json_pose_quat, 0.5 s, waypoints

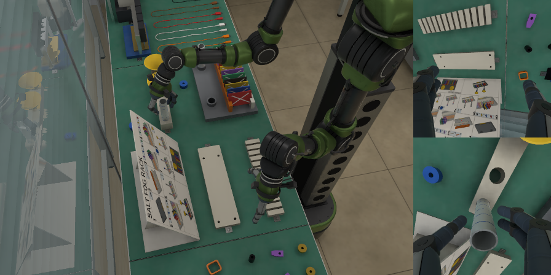R 569 -179 113, 0 0 -100, -88 -47 0, 48, tips 0 -33 145, 12 32 146, -12 32 147. L 366 339 263, 11 -26 -96, 24 94 -23, 126, tips 0 75 145, 12 -74 147, -12 -74 147. Base. Camera 622 785 1299, -13 -55 -83, -97 24 0
{"right": {"position": [0.569, -0.179, 0.113], "rotation": [0.001, 0.859, -0.513, 0.000], "gripper": 0.048, "thumb": [0.000, -0.033, 0.145], "index": [0.012, 0.032, 0.146], "middle": [-0.012, 0.032, 0.147]}, "left": {"position": [0.366, 0.339, 0.263], "rotation": [0.068, 0.114, 0.983, -0.126], "gripper": 0.126, "thumb": [0.000, 0.075, 0.145], "index": [0.012, -0.074, 0.147], "middle": [-0.012, -0.074, 0.147]}, "base": [0.000, 0.000, 0.000]}

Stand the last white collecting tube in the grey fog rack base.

{"right": {"position": [0.569, -0.179, 0.090], "rotation": [0.001, 0.856, -0.516, 0.000], "gripper": 0.031, "thumb": [0.000, -0.024, 0.145], "index": [0.012, 0.023, 0.146], "middle": [-0.012, 0.023, 0.147]}}
